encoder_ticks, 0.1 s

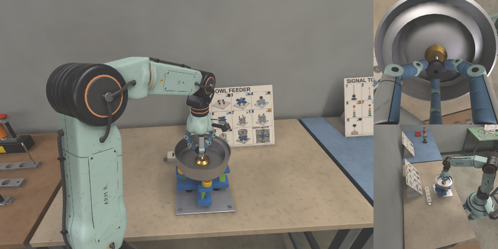R joints 37 1 103 7 67 -161, 332 -236 216, 0 0 -100, -52 86 0, 32, tips 0 -24 146, 21 13 146, -21 12 146. Torso joints 160. Base. Camera -281 -195 718, 84 0 -54, -3 -100 -5
2471,2062,3216,2133,2812,220,32,0,-24,146,21,13,146,-21,12,146,160,0,0,2048

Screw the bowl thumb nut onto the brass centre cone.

2481,2066,3220,2134,2805,210,17,0,-5,138,-2,0,132,4,-4,131,160,0,0,2048
